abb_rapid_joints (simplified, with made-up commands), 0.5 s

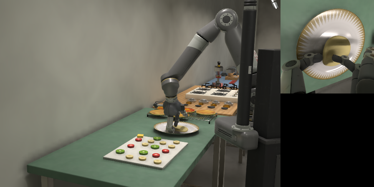R joints -45 19 14 127 -50 52 114, 355 290 27, 26 -23 -94, 71 -62 34, 26, tips 0 -25 158, 30 120 161, 0 24 160, -30 122 160. Torso joints 666. Base. Camera -1219 970 510, 94 -29 -17, -29 -96 1
MoveAbsJ [-44.8,18.9,14.2,126.6,-49.7,52.0,114.0], v10, fine, tool0;
g_MoveTo 25.9;
Set_thumb [0.0,-25.4,158.3];
Set_index [30.3,120.3,160.9];
Set_middle [0.0,23.7,160.3];
Set_ring [-30.3,121.5,159.8];
Set_torso [665.9];
Set_base [0.0,0.0,0.0];

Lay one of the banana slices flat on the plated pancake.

MoveAbsJ [-45.8,17.5,15.2,125.8,-48.6,54.8,112.8], v50, fine, tool0;
g_MoveTo 33.1;
Set_thumb [0.0,-30.6,158.6];
Set_index [30.3,121.8,159.1];
Set_middle [0.0,26.2,160.3];
Set_ring [-30.3,125.2,156.3];
